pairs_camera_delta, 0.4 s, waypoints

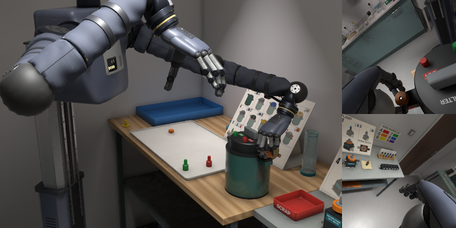R 50 -58 888, 1 95 31, 95 8 -29, 96, tips 15 -12 123, 21 106 124, 4 106 125, -13 107 122, -28 104 102. L 322 130 1352, 0 95 30, 81 -18 56, 21, tips 14 -28 124, 24 -65 126, 6 -64 125, -10 -43 56, -22 -42 51. Base. Camera 1578, -1 -95 -31

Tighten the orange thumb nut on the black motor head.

R: position x=+0 y=-1 z=+2 | L: position x=+1 y=+0 z=+2 rotation rx=+0.1 ry=+0.3 rz=+0.1 grip=+10 thumb thumb_x=+0 thumb_y=+5 thumb_z=+0 index index_x=+0 index_y=-6 index_z=+0 middle middle_x=+0 middle_y=-6 middle_z=+0 ring ring_x=+0 ring_y=+0 ring_z=+1 little little_x=+0 little_y=+1 little_z=+1 | base forward=+0 left=+0 turn_left=+0.0
